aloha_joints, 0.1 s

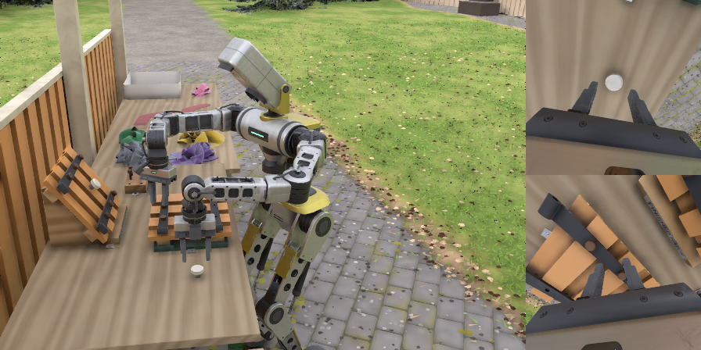R joints 93 9 -84 70 89 -96 30, 509 -9 117, 3 0 -100, 52 -86 1, 34. L joints 83 42 -78 69 83 -95 -93, 551 298 68, 0 0 -100, -88 48 0, 55. Torso joints 371. Base. Camera 1167 1410 818, -56 -74 -37, -80 61 1
[1.457, 0.729, -1.359, 1.196, 1.441, -1.663, -1.620, 0.50, 1.619, 0.159, -1.468, 1.223, 1.553, -1.673, 0.523, 0.31, 0.371, 0.000, 0.000, 0.000]

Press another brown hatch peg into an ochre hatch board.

[1.462, 0.729, -1.358, 1.197, 1.442, -1.669, -1.620, 0.50, 1.638, 0.336, -1.482, 1.411, 1.594, -1.675, 0.538, 0.31, 0.368, 0.000, 0.000, 0.000]
